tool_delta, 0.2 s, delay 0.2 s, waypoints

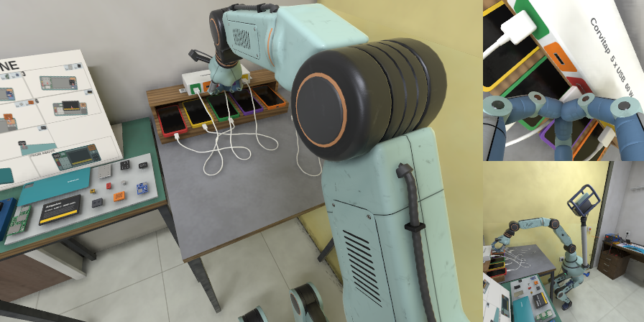R -60 339 644, -15 82 55, 71 -29 64, 0, tips 0 -9 133, 5 2 131, -8 5 133. Base. Head -22 47. Camera 466, 0 73 69, 100 0 0

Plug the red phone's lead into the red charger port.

R515507512499502500501t500510493i490494492m513493490 B500500500
